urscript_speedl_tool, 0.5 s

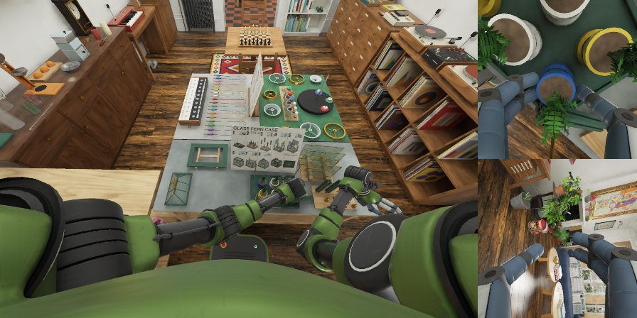R 639 703 132, 70 17 -69, 3 -98 -21, 37, tips 0 -27 145, 12 27 146, -12 28 146. L 283 883 289, -3 100 1, 73 2 69, 46, tips 0 32 145, 12 -32 147, -12 -32 146. Base. Camera 951, 0 86 51, 100 0 0

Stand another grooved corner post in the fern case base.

speedl(in_tool([0.119, -0.075, -0.098, 0.82, 0.07, 0.96]), a=5) # right
rq_move(186) # right
set_thumb([0.000, 0.001, -0.001]) # right
set_index([0.000, -0.003, -0.001]) # right
set_middle([0.000, -0.003, -0.001]) # right
speedl(in_tool([0.010, -0.007, -0.152, 0.00, 0.00, -0.02]), a=5) # left
rq_move(143) # left
set_thumb([0.000, 0.006, 0.000]) # left
set_index([0.000, -0.003, 0.000]) # left
set_middle([0.000, -0.003, 0.000]) # left
set_base([0.000, 0.000, 0.000])
